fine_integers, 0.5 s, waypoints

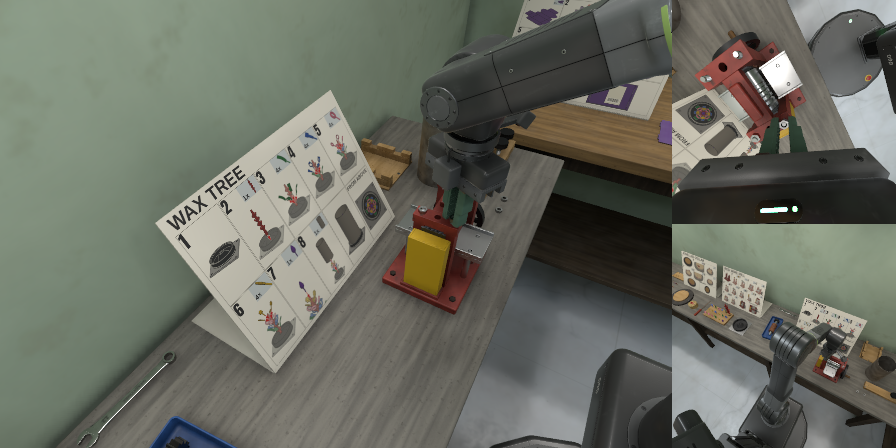R 444 -131 183, 0 0 -100, -90 44 0, 12. Camera 327 355 626, 42 -59 -69, -84 -54 -5
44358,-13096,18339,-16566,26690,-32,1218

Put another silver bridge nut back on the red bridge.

44385,-13056,18391,-105,31421,1,703
